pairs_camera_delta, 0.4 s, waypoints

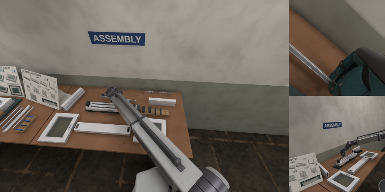R -256 17 1083, -1 65 76, 8 -76 65, 3, tips 15 38 122, 23 56 121, 7 55 123, -8 29 68, -17 31 60. Base. Head 5 48. Camera 873, 0 -67 -74

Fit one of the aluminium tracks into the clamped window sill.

position x=-25 y=+0 z=-73 rotation rx=+8.1 ry=+1.4 rz=-0.5 grip=-2 thumb thumb_x=+0 thumb_y=+6 thumb_z=-2 index index_x=+0 index_y=-2 index_z=+0 middle middle_x=+0 middle_y=-3 middle_z=-1 ring ring_x=+0 ring_y=+0 ring_z=-3 little little_x=+1 little_y=+0 little_z=+0 | base forward=+0 left=+0 turn_left=+0.0
